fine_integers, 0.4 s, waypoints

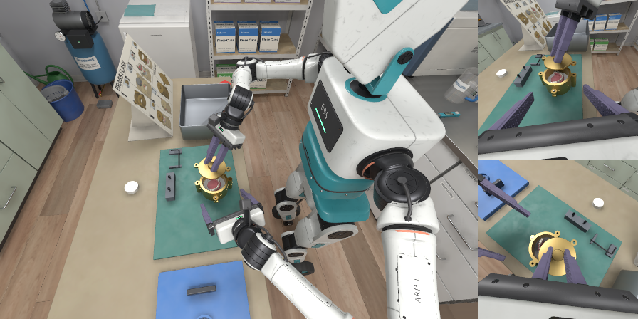R 470 -2 988, 37 28 -89, 59 -81 0, 29. L 427 127 965, 30 -76 -57, -93 -37 0, 128. Base. Camera 419 445 1615, -6 -60 -80, -100 5 4
47015,-232,98760,-27679,-9024,-6800,2933,42716,12672,96508,19875,-13543,10368,12785,0,0,0

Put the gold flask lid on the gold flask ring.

46370,3751,98659,-25966,-12110,-6451,2251,42672,12676,96529,19868,-13544,10377,12785,-8,0,0
